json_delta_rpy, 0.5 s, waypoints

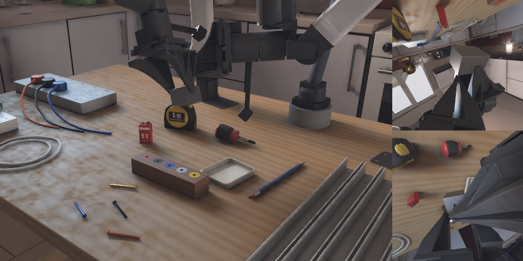R 337 -81 135, 9 42 -90, -34 87 37, 40. L 313 -97 160, 68 -73 -8, 69 59 42, 3. Camera 834 503 377, -62 -68 -39, -74 67 0

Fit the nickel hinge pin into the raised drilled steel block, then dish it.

{"right": {"position": {"x": -0.4, "y": 0.8, "z": 0.4}, "rotation": {"roll": 0.3, "pitch": 0.1, "yaw": 0.0}, "grip": 0.39}, "left": {"position": {"x": 1.2, "y": 4.8, "z": -9.3}, "rotation": {"roll": 1.4, "pitch": 0.5, "yaw": 0.7}, "grip": 0.00}}
